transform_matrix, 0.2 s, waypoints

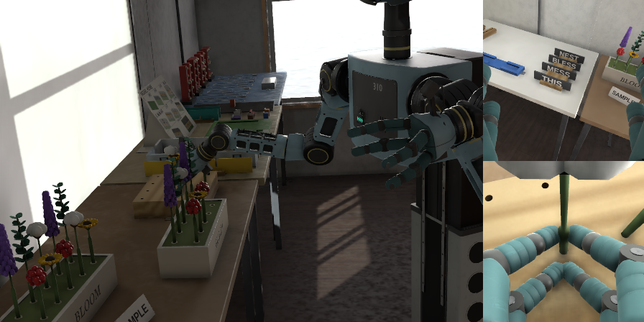R 453 -652 93, 55 -49 -67, -66 -75 0, 3, tips 18 -9 130, 19 10 131, -19 4 131, -19 -6 131. L 376 428 437, 96 -14 -23, -11 -99 13, 112, tips 19 66 131, 19 -66 131, -19 -66 131, -19 66 131. Base. Camera 900 1300 752, -31 -90 -29, -94 35 -8
right matrix: 0.502 -0.664 0.554 0.453 -0.445 -0.748 -0.493 -0.652 0.742 0.001 -0.670 0.093; gripper: 0.003; thumb: 0.018 -0.009 0.130; index: 0.019 0.010 0.131; middle: -0.019 0.004 0.131; ring: -0.019 -0.006 0.131
left matrix: 0.245 -0.112 0.963 0.376 0.098 -0.985 -0.139 0.428 0.965 0.129 -0.230 0.437; gripper: 0.112; thumb: 0.019 0.066 0.131; index: 0.019 -0.066 0.131; middle: -0.019 -0.066 0.131; ring: -0.019 0.066 0.131
base: 0.000 0.000 0.000

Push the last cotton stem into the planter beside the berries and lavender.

right matrix: 0.505 -0.662 0.553 0.453 -0.444 -0.749 -0.491 -0.652 0.740 0.003 -0.672 0.113; gripper: 0.000; thumb: 0.018 0.005 0.123; index: 0.019 -0.014 0.117; middle: -0.019 -0.021 0.115; ring: -0.019 0.020 0.115
left matrix: 0.244 -0.112 0.963 0.376 0.098 -0.985 -0.140 0.428 0.965 0.129 -0.229 0.436
